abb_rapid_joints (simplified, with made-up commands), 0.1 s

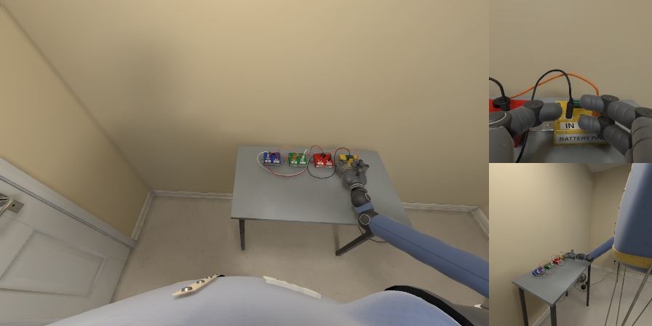R joints 13 55 -57 89 44 -17 145, 813 -534 65, 98 -13 -15, -12 -99 4, 21, tips 0 -22 159, 15 21 160, -15 21 160. Torso joints 878. Base. Camera 130 -4 906, 60 4 -80, 6 -100 -1
MoveAbsJ [12.7,55.0,-57.4,88.9,43.7,-17.3,145.1], v10, fine, tool0;
g_MoveTo 21.1;
Set_thumb [0.0,-22.3,158.6];
Set_index [15.2,21.3,159.9];
Set_middle [-15.2,21.2,160.3];
Set_torso [878.3];
Set_base [0.0,0.0,0.0];

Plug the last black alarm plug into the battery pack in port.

MoveAbsJ [8.4,61.2,-52.8,96.4,35.9,-16.9,147.4], v300, fine, tool0;
g_MoveTo 23.2;
Set_thumb [0.0,-24.8,158.6];
Set_index [15.2,23.2,159.9];
Set_middle [-15.2,23.1,160.3];
